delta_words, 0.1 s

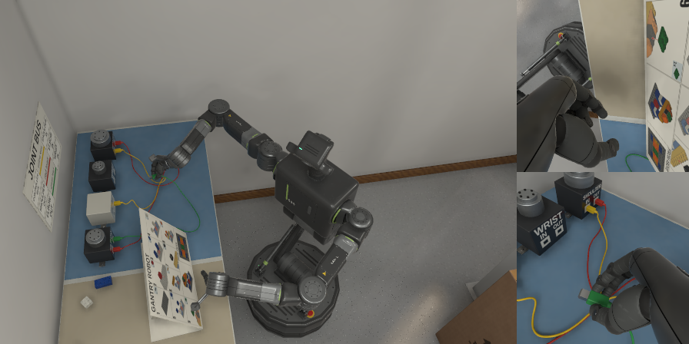R -401 1524 1135, -37 89 -26, -41 9 91, 11, tips 15 33 124, 23 59 126, 7 60 125, -10 43 56, -22 42 51. L -141 1507 660, -50 50 71, -54 -82 20, 18, tips 15 -24 125, 16 -70 126, 6 -44 74, -10 -40 66, -21 -39 60. Base. Camera 1652, 3 79 61, 100 -3 0

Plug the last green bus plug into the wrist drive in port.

R left 31 down 7 away 41 tipaway 2 cw 9 tipleft 4 close 11t501512496i499493498m500494498r500500500l500500500 L right 2 near 3 tipaway 0 open 1t500500500i500500500m500500500r500500499l500500500 B500500500
